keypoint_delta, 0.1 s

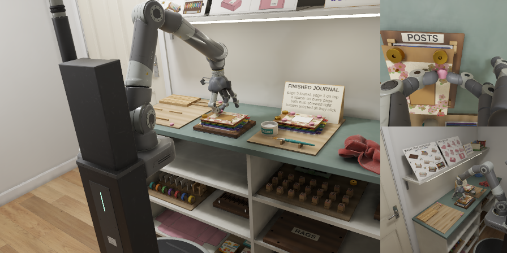R 93 548 1544, 0 100 0, 63 0 78, 14, tips 0 -22 158, 30 100 174, 0 15 160, -30 100 173. Base. Camera 1435, -4 37 93, 99 11 0

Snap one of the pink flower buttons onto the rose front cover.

R501494501493499492506499507t500494500i500505497m500507500r500505497 B500500500
